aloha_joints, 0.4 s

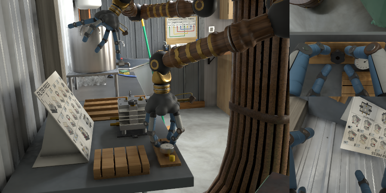R joints 66 87 -79 130 57 -85 15, 701 -305 368, 63 -6 -77, 54 75 39, 150, tips 0 -85 179, 146 0 157, 0 85 179, -146 0 157. L joints 47 84 -111 108 77 -72 -1, 618 201 45, 0 0 -100, -42 91 0, 53, tips 0 36 179, 37 0 179, 0 -37 179, -37 0 179. Torso joints 452. Base. Camera 1141 1104 484, -43 -86 -25, -89 46 -4
[0.815, 1.464, -1.943, 1.891, 1.342, -1.255, -0.009, 0.27, 0.000, 0.036, 0.179, 0.037, 0.000, 0.179, 0.000, -0.037, 0.179, -0.037, 0.000, 0.179, 1.152, 1.511, -1.385, 2.264, 0.998, -1.485, 0.255, 0.77, 0.000, -0.085, 0.179, 0.146, 0.000, 0.157, 0.000, 0.085, 0.179, -0.146, 0.000, 0.157, 0.452, 0.000, 0.000, 0.000]

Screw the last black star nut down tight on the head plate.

[0.810, 1.446, -1.961, 1.875, 1.320, -1.240, -0.010, 0.28, 0.000, 0.036, 0.179, 0.037, 0.000, 0.179, 0.000, -0.037, 0.178, -0.037, 0.000, 0.179, 1.152, 1.511, -1.385, 2.264, 0.999, -1.485, 0.255, 0.76, 0.000, -0.085, 0.179, 0.145, 0.000, 0.158, 0.000, 0.084, 0.179, -0.147, 0.000, 0.157, 0.452, 0.000, 0.000, 0.000]
